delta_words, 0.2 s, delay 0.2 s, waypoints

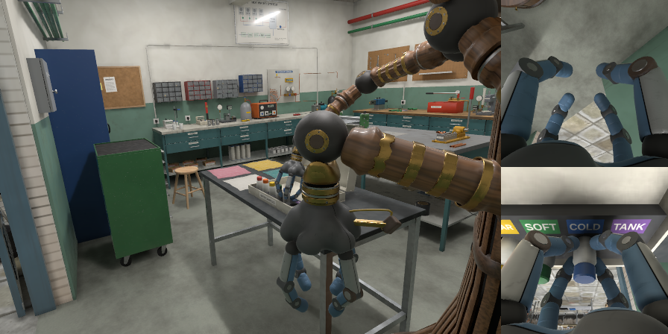R 156 528 1405, -28 95 -16, -25 -23 -94, 32, tips 0 -24 178, 25 0 179, 0 27 178, -27 0 179. L 104 361 457, 0 100 0, 48 0 -88, 56, tips 0 37 179, 38 0 179, 0 -38 179, -38 0 179. Base. Camera 590, -1 26 97, 100 5 0

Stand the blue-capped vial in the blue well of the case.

R right 0 tipaway 0 open 13t500490500i510500500m500508501r492500501 L right 0 tipaway 0 close 1t500501500i501500500m500501500r499500500 B500499500
